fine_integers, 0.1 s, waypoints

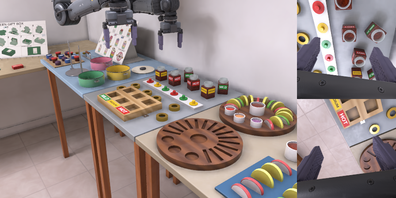R 508 -13 316, 0 0 -100, 0 100 0, 94. L 236 313 207, 0 0 -100, 0 100 0, 94. Base. Camera 1561 -265 573, -86 29 -42, 33 94 -3
50831,-1266,31610,0,31415,-1,9400,23630,31282,20696,-3,31415,0,9400,0,0,0

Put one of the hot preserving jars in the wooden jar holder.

50833,-1267,31613,0,31414,1,9400,23629,31282,20695,-1,31416,1,6800,-31,35,-7
